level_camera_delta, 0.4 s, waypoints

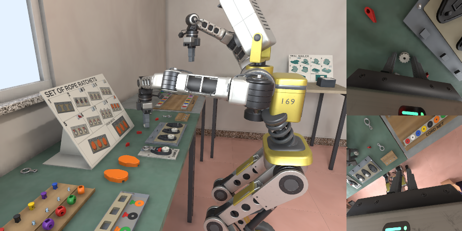R 103 111 1360, 0 100 0, 54 0 84, 15. L -137 408 1118, 0 100 0, 30 0 -95, 40. Base. Camera 425, 0 31 95, 100 0 0

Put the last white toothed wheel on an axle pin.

L500500500500501500460 B500500500
